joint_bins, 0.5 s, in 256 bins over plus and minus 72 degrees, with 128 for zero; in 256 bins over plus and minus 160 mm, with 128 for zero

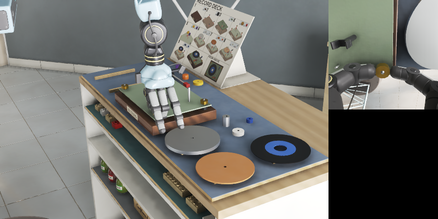R joints 22 56 2 115 -13 9 73, 578 -188 75, 0 0 -100, 16 -99 0, 23, tips 0 -25 157, 30 118 162, 0 22 159, -30 116 164. Torso joints 754. Base. Camera 290 -1661 795, 19 89 -42, 97 -22 -4

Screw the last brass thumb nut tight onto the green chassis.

134 128 135 128 92 130 80 13 128 132 128 128 133 124 128 125 128 128 132 125 128 128 128 128
